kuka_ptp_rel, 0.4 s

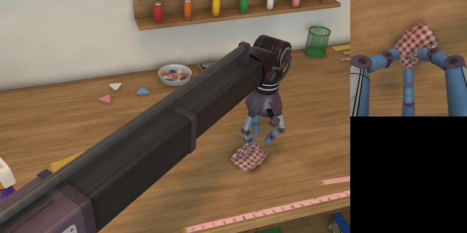R joints 9 219 218 -1 -90 -104, 916 -144 885, 0 -1 -100, -9 100 -1, 32, tips 0 -24 147, 21 11 146, -21 12 146. Torso joints 651. Camera 84 -362 1580, 69 39 -60, 49 -87 0

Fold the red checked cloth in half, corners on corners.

PTP_REL {A1 0.62, A2 -0.4, A3 -0.4, A4 -0.81, A5 -0.45, A6 -26.09}
GRIP(31.8)
